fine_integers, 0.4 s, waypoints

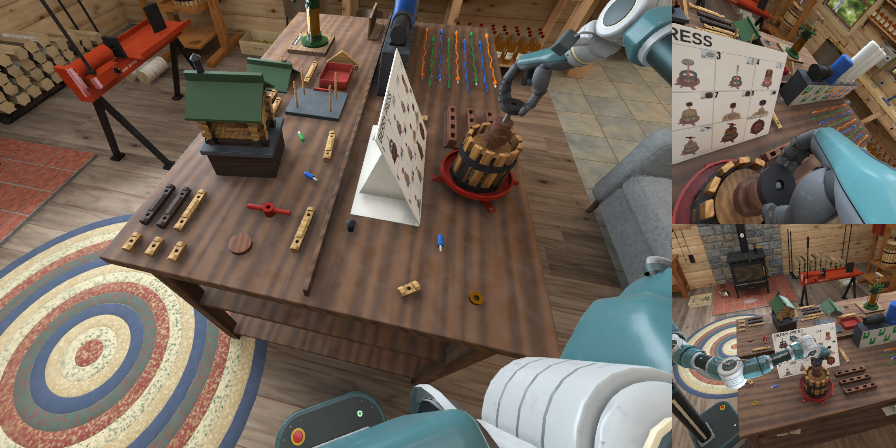R 575 -591 267, 0 0 -100, 100 8 0, 43, tips 17 16 125, 24 74 125, 6 73 125, -10 43 56, -22 42 51. Base. Camera 123 -28 631, 55 -17 -82, -29 -96 0
57527,-59115,26735,21338,23040,4,4269,1687,1622,12455,2378,7447,12541,642,7333,12515,-1025,4292,5594,-2188,4181,5056,0,0,0

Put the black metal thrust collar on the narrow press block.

57499,-59165,26043,21322,23021,-118,2774,1697,3821,12054,2281,6316,12339,614,6322,12221,-1061,4243,5560,-2148,4179,5048,6,5,1
